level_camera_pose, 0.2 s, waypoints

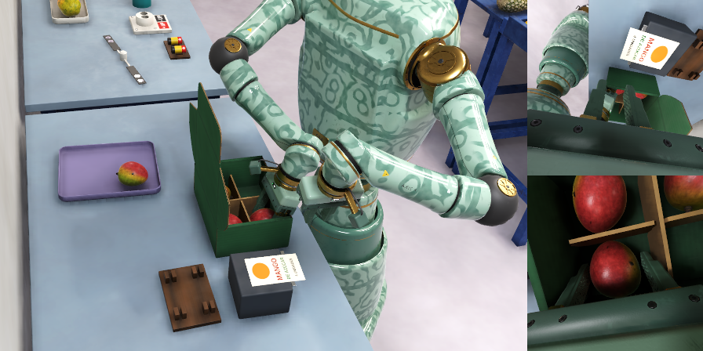R 87 987 1059, -36 93 -11, -30 0 95, 71. L 177 796 880, -9 94 32, -96 0 -27, 26. Base. Camera 1822, 6 62 78, 100 -9 0
R522747515464593489470500595071 L544699470491594532404500473026 B500500500

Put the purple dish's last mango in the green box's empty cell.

R522738515464593489470500595071
